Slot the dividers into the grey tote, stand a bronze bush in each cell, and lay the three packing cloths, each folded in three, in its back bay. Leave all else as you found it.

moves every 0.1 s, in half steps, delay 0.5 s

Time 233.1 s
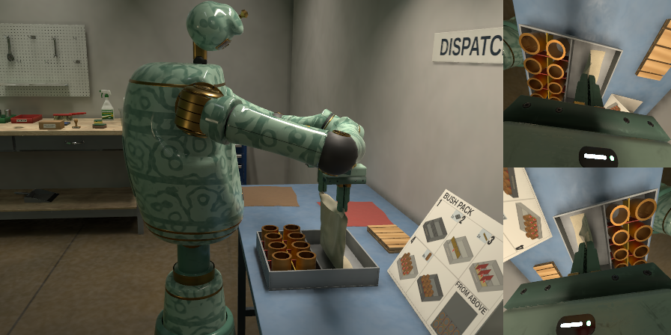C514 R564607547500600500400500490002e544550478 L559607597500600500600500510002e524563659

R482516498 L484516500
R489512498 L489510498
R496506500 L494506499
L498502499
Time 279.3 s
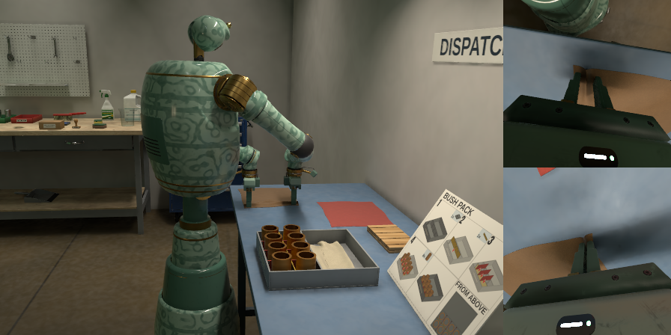C514 R549659716500600500502500400002e547580648 L500659709500600500498500600025e445596755

L499506509
L499506506500500500497
L499506509
L498506508500500500497
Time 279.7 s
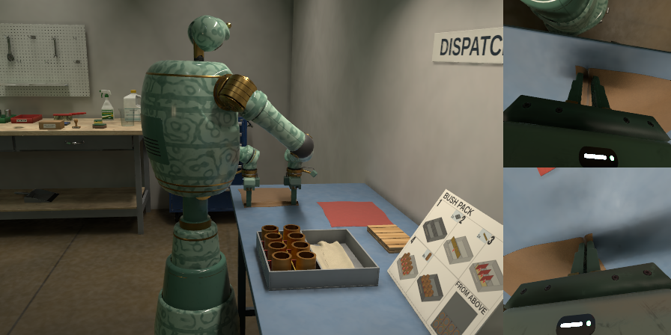C514 R549659716500600500502500400002e547580648 L500659710500600500498500600016e444596755

L499506509
L500506507
L499506509
hold
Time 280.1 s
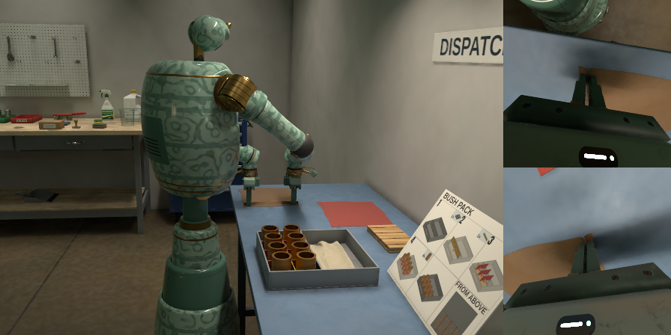C514 R549659716500600500502500400002e547580648 L500659712500600500498500600007e444596756

hold
hold
hold
hold
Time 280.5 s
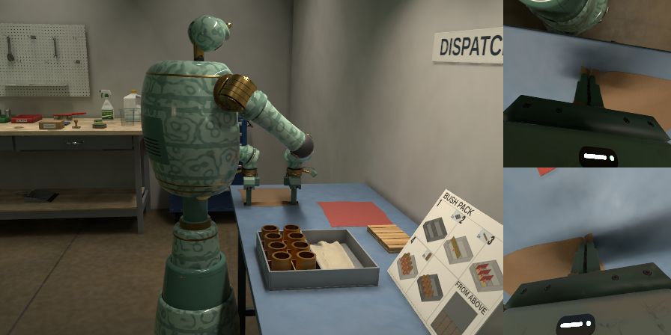C514 R549659716500600500502500400002e547580648 L500659712500600499498501600003e444596757

hold
R501500498 L500502504
R500494500499498502500 L499494506502498501500
R501482503 L499482506502496501500
R500468504500496500500 L498470508
R499456509 L497458512500498500500
R500448516 L498450518
R500444523499498502500 L500444523500498500500
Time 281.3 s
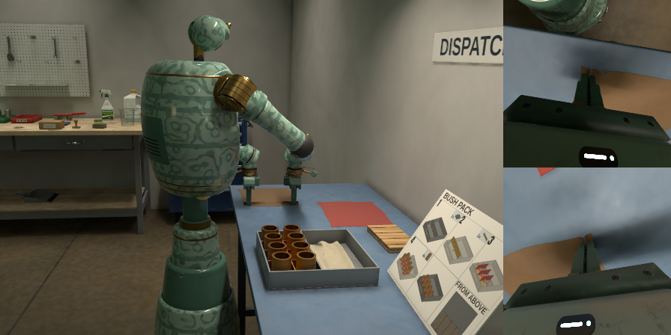C514 R549659716500600500502500400002e547580647 L500659713500600499498501600003e443595757

R499440528 L498442529
R499438528500500500500 L497440531
R499438528500502500500 L497438531501502503500
R499438528 L498438529
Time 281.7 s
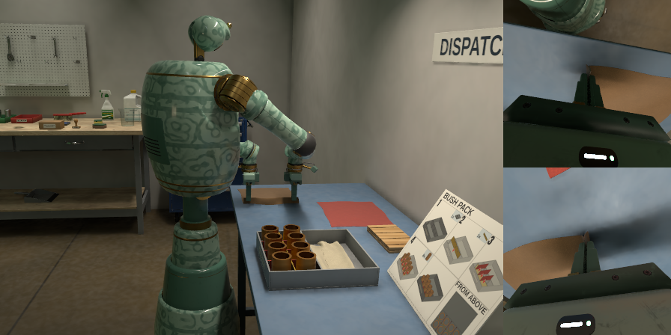C514 R549653717500600500504500400002e549578647 L500653715500600500496500600003e443594760

R501438529 L500440531
R502436524500502500500 L499438528500502500500
R500436519500504500500 L500436526500504500500
R499436513500506500500 L501436522502506501500e514458527
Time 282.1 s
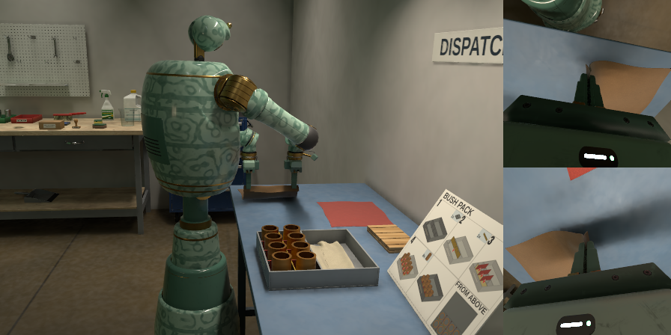C514 R549640722500600500505500400002e551572651 L500641721500600500495500600003e444588767

R501434510500506500500 L502436520501506503500e515456526
R503432507499506502500 L503434518499506502500e515452526
R504432505499506502500 L503432518500506500500e515448526
R502434504500508500500 L501434517500508500500e515446521
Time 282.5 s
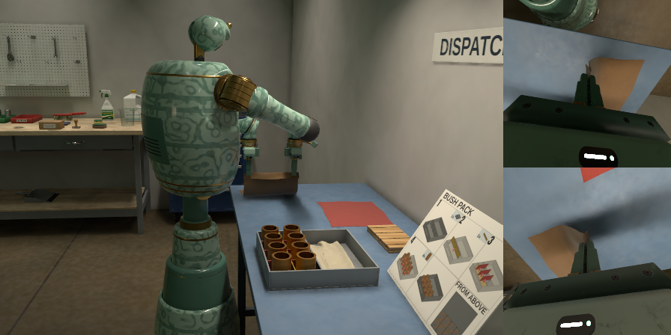C514 R549627728500600500504500400002e553565656 L500627727500600500496500600003e446580774

R502434504500508500500 L502434515502508501500e514448520
R502436501500508500500 L504436516501508503500
R501442498500510500500 L505442515499510502500
R500450493500514500500 L508452514500514500500
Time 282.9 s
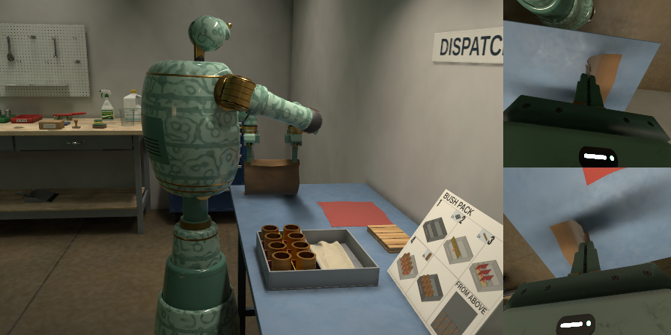C514 R550613730500600500499500400002e555558658 L500613732500600500500500600003e448571780

R497460489499518502500 L509462515500516500500
R496470484499520502500 L511470513500518500500
R496476479500520500500 L514476511500522500500
R497480477500522500500 L514480511500524500500
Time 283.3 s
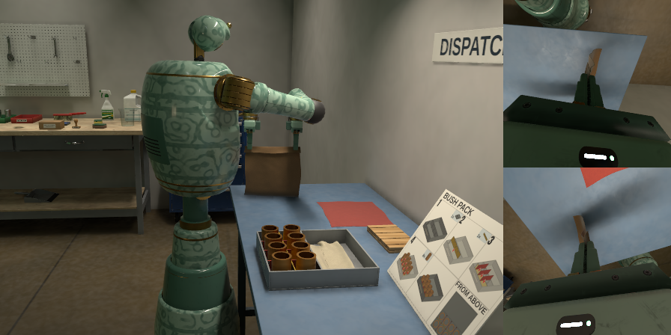C514 R550598731500600500493500400002e558547659 L501598735500600500507500600003e451557785

R497480477500524500500 L514482511500522500500e508498495
R495482478499524502500 L513482510500522500500e508500495
R493480477499522502500 L514480511500524500500
R493480477499522502500 L514480511500524500500
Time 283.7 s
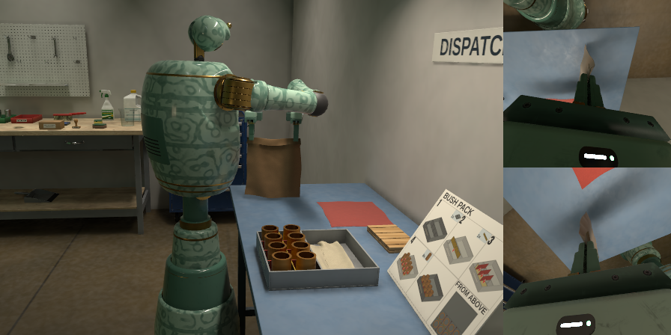C514 R550591729500600500482500402002e560542657 L503591738500600500517500598003e452553786

R496480476500524500500 L514480511500522500500
R496482476500524500500 L514482511503522499500e508476502
R495480478500522500500 L514482511501522498500
R495480478497522501500 L513480513500524500500
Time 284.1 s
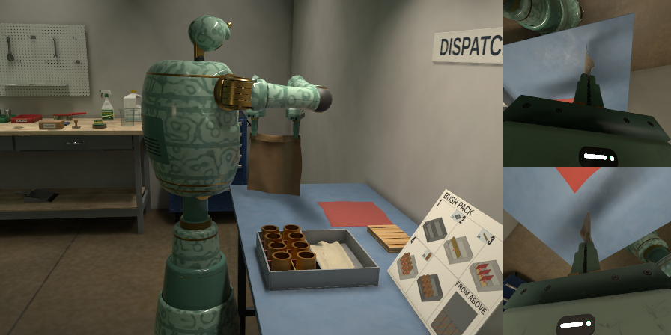C514 R549587724500600501466500406002e562538653 L506587741500600500534500594003e454552786

R495480478497524501500 L513480513500524500500
R496480476500524500500 L514480511501524498500e506478501
R496480476500524500500 L513482510500522500500e502478504
R496480476500522500500 L513480510500522500500e503478502
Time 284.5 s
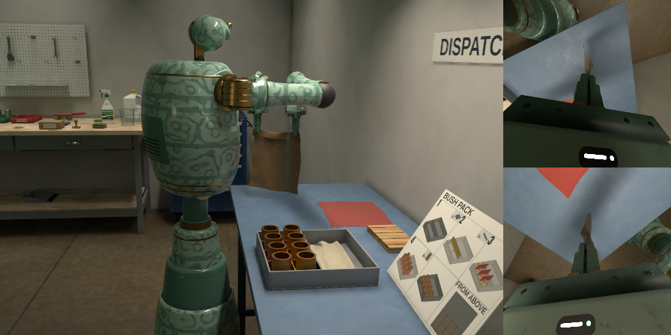C514 R548583720500600501450500413002e564534649 L509583743500600500549500587003e455549786

R495480478500522500500 L514480511500522500500e504478500
R495484481499520502500 L513482510500520500500
R496486484499518502500 L509486508500518500500
R497490486500512500500 L506490506501512498500
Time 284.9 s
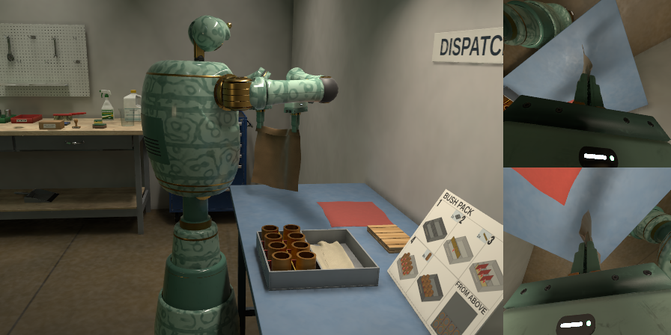C514 R547579715500600500436500423002e565529645 L512579746500600501564500577003e457545786

R498492492500508500500 L505494503501508498500
L502496501
hold
hold
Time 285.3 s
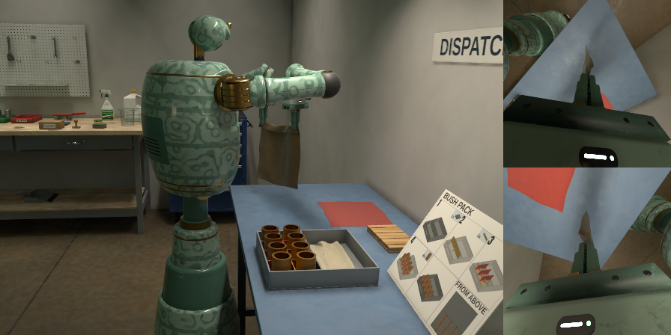C514 R547575710499600500423500436002e566523640 L515574748500600500576500565003e458541786

R498498499
hold
hold
hold
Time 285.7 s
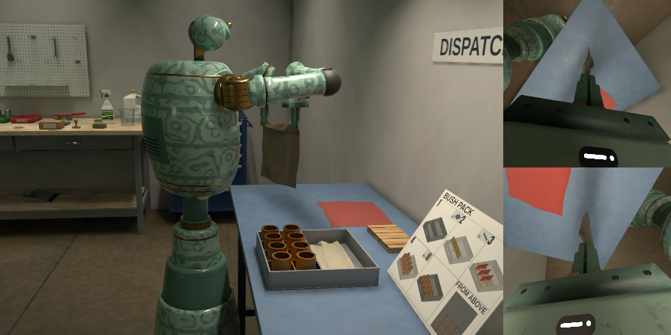C514 R546573709499600500420500440002e566522639 L516573749500600501580499560003e458540786

L498498499
hold
hold
hold
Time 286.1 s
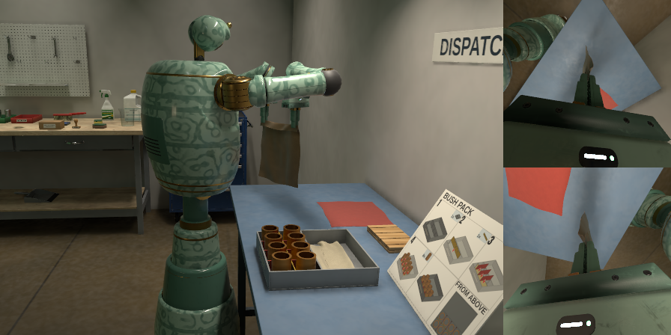C514 R546573709499600500420500439002e566522639 L516573749500600501580499561003e458540786

hold
hold
hold
hold
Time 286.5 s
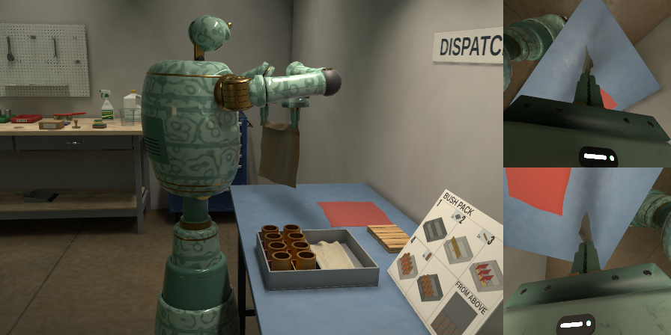C514 R546573709499600500420500439002e566522639 L516573749500600501580499561003e458540786

hold
hold
hold
hold
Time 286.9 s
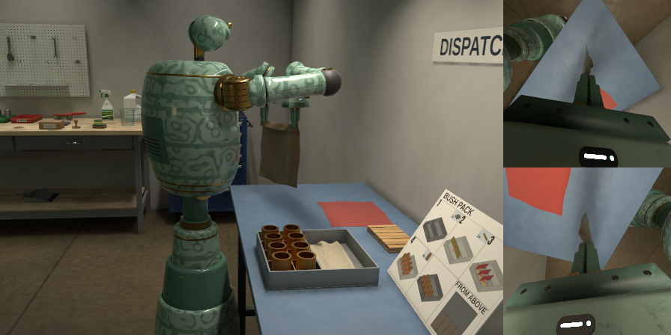C514 R546573709499600500420500439002e566522639 L516573749500600501580499561003e458540786

hold
hold
B499496497
B498491493
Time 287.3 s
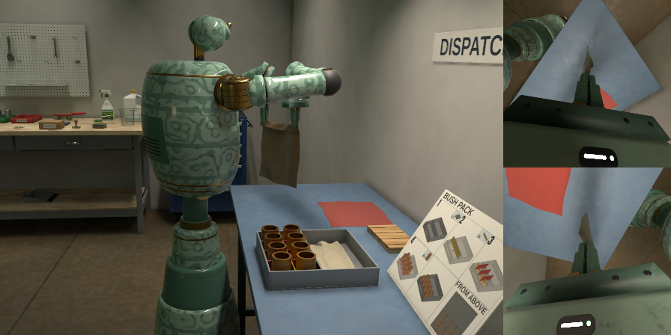C514 R546573709499600500420500439002e566522639 L516573749500600501580499561003e458540786

B497485489
B496480484
B494474480
B493469477
B492465473
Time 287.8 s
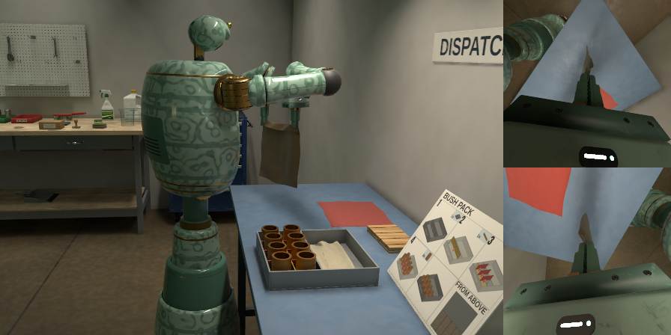C514 R547573708499600500420500440002e567522638 L517573748500600500580499560003e459540785

B491461469
B490457467
B489454465
B488451462
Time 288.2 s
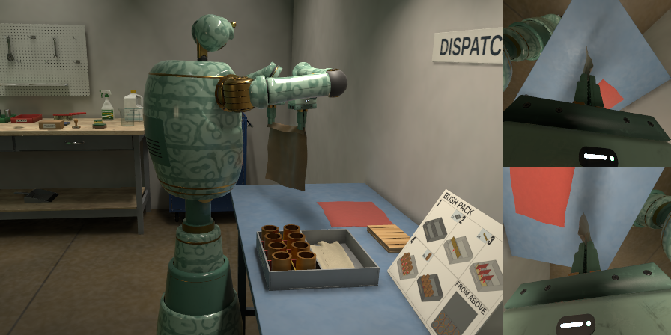C514 R553573694499600500417500444002e569522625 L525573736500600501583499556003e468540777

B488449460
B488448460
B487447459
B487447459
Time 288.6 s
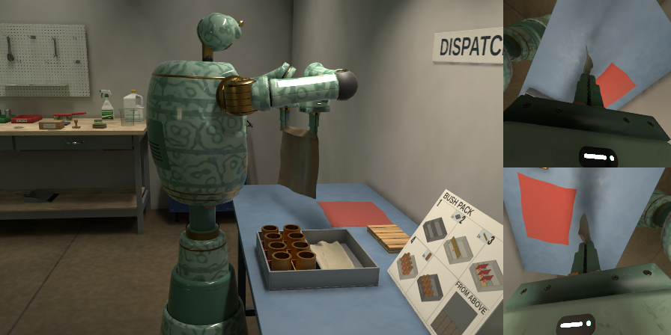C514 R562573668499600500412500452002e571522599 L538573712500600501588499548003e484540759

B488447460
B488448461
B488451462
B489453463
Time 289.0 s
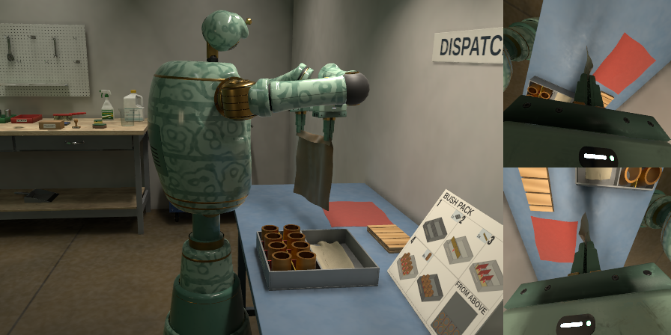C514 R569573633499600500407500462002e571522565 L551573680500600501593499538003e502540734

B490456466
B491460469
B491464472
B493468476
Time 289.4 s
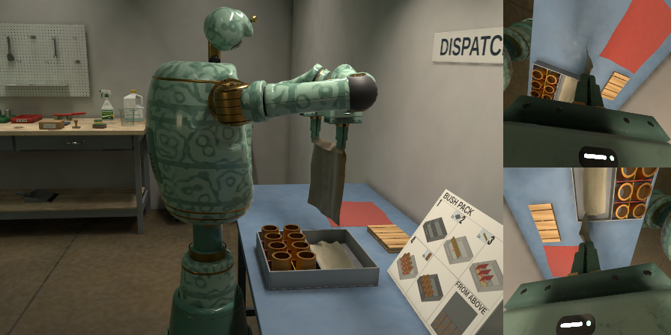C514 R573573598499600501404500474002e567522530 L561573647500600501596499527003e519540706

B494473479
B495478483
B496484488
B498490492
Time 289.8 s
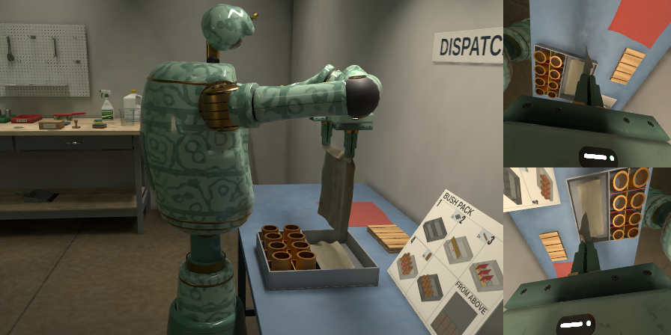C514 R573573569499600501401500483002e560522501 L565573618501600501599499517003e530540681

hold
hold
hold
hold
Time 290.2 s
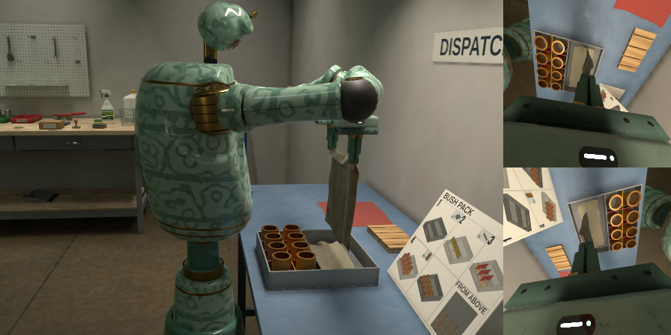C514 R572573552500600501401500489002e554522483 L567573602501600501599499511003e535540664

hold
hold
hold
hold
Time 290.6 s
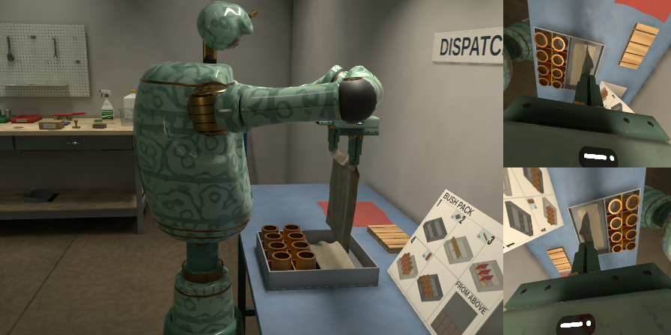C514 R571573549499600501401500490002e552522479 L567573599501600501599499510003e537540661

hold
hold
hold
hold
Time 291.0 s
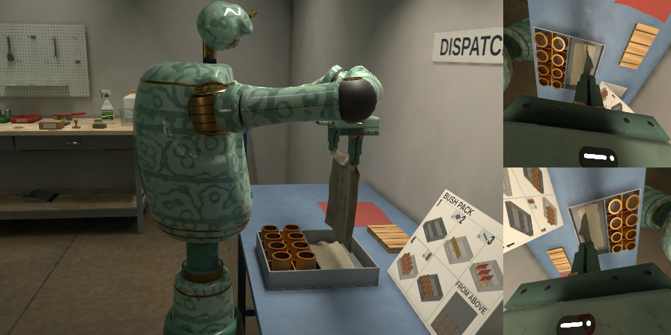C514 R571573549500600501401500490002e552522479 L567573599501600501599499510003e537540661

hold
hold
hold
R503504499 L503504499
R507508500 L505508499
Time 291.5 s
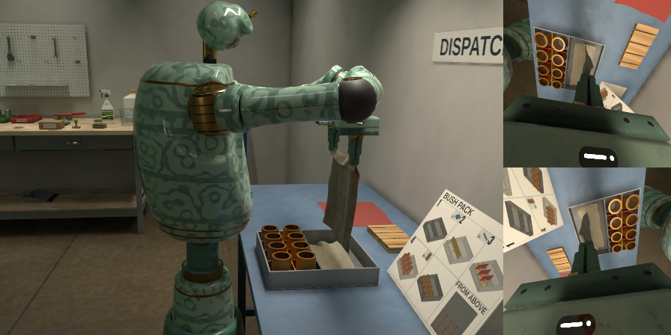C514 R571573549500600501401500490002e552522479 L567573599501600500599499510003e537540661

R513516498 L511516497
R517522499 L516522496
R520528498 L519526495
R522528499499500497500 L519528495
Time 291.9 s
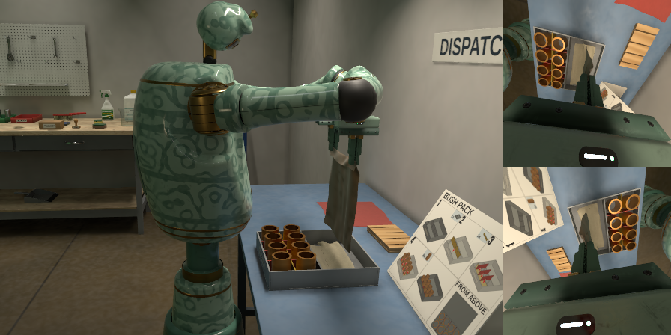C514 R571573549500600501401500490002e552522479 L567573599501600500599499510003e537540661

R522528499 L518528497
R519530500 L517530499
R518532502 L518530502
R516532500 L516532500
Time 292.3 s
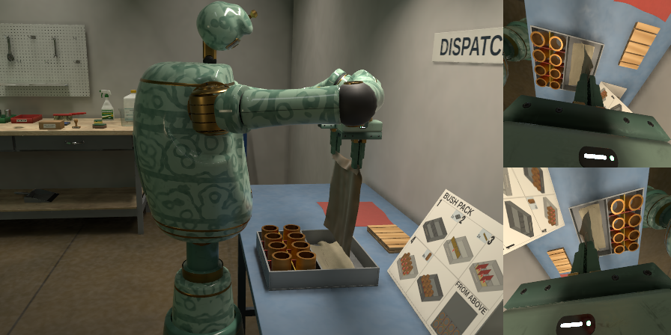C514 R574576549499600501401499490002e553525480 L569577599500600500599500510003e537543660

R512532500 L512532500e495536490
R506532501 L506532501500500500500
R496528500 L496530500
R485524498 L485524498
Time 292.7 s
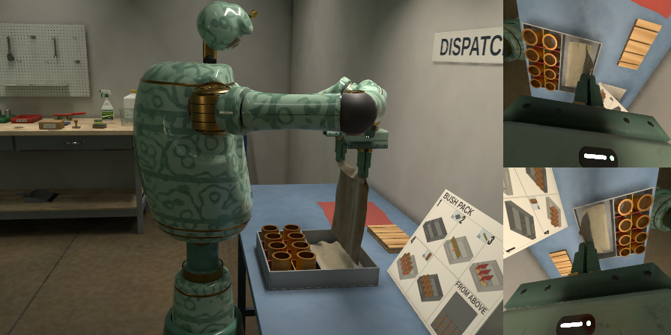C514 R579583549500600500401500490002e553530481 L573583598500600501599500510003e537548657

R474520496 L473520498
R467516496 L467516496
R464514497 L466514498
R467516496 L467516496
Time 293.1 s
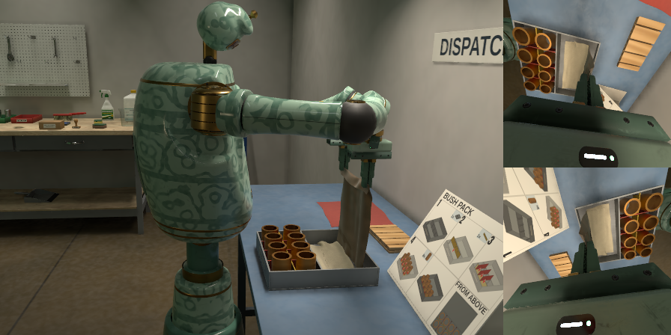C514 R581590549500600500401500490002e554535482 L576590599500600501599500510003e536555655

R469520497 L469520497
R473524498 L472524497e484524507
R473526498 L473526498e484528504
R475528499 L476526497
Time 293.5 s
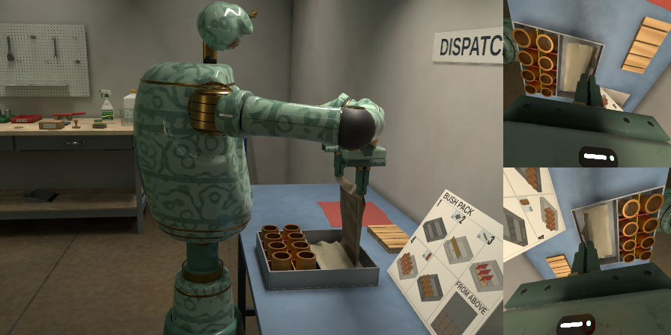C514 R577595549501600500401501490002e553537480 L572595598500600501599500510003e534559656

R475528499 L474528496499500502500
R476528497 L476528497
R474528496 L475528499
R474528496 L475528499
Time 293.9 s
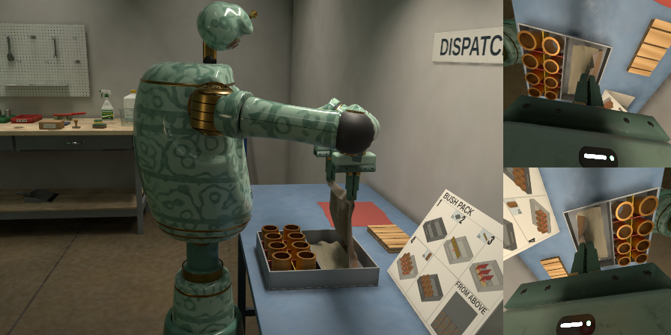C514 R571599548501600500401501490002e552539478 L565599598500600501599500510003e532562658

R476526497 L473528498
R475528499 L476526497
R478528498 L476528497
R480528497 L480528497
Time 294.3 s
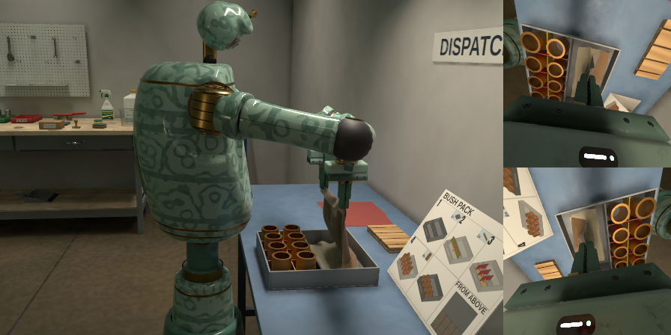C514 R566605548501600500401501490002e551543477 L560605597500600500599500511003e528567659

R487528499 L487528499e480530497
R498530499 L498528499e481530493
R511530502 L512530500e486524492
R520528503 L520528503
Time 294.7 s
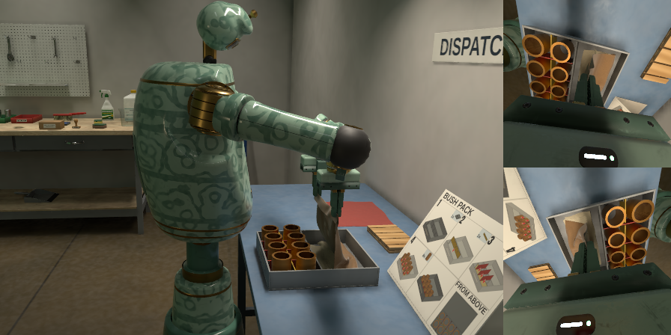C514 R560611547500600500401500490002e550547476 L555611597500600500599500511003e525571660

R525526501 L522526502
R527522502 L527522502
R528520503 L529520502
R531520503 L531520503
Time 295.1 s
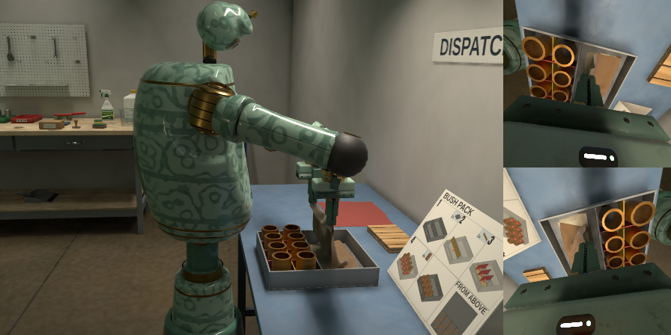C514 R558618547500600500401500490002e549551476 L553617596500600500599500510003e521577659

R531518503 L530520504
R531518503 L531518503
R531518503 L531518503
R531520503 L531518503
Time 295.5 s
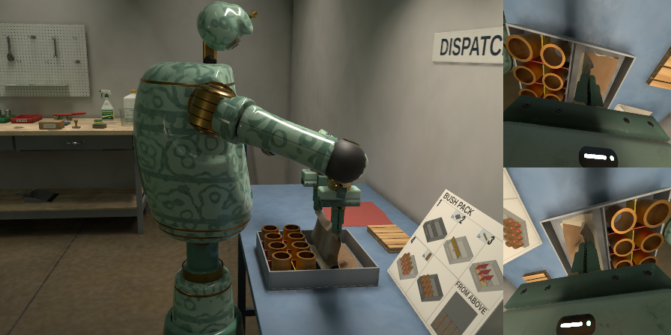C514 R563623547500600500401500490002e549555477 L558623597499600500599501510003e520580657

R530520504 L531518503499500497500
R530518504 L530520504
R530518504 L528520503
R529518502 L529518502
